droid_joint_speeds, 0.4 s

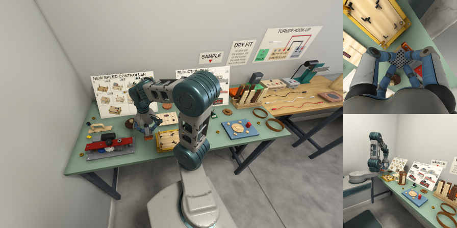R joints 12 -39 -3 125 0 57 -54, 476 98 118, 1 1 -100, 15 99 1, 32, tips 0 -25 154, 29 0 155, 0 26 155, -27 0 155. Torso joints 575. Base. Camera 15 134 699, 65 -26 -71, -37 -93 0

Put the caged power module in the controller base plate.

[0.38, -0.32, -0.15, -0.04, 0.01, 0.22, -1.87, 0.89, 0.000, 0.000, 0.000, 0.000, 0.000, 0.000, 0.000, 0.000, 0.000, 0.000, 0.000, 0.000, 0.000, 0.000, 0.000, 0.000]
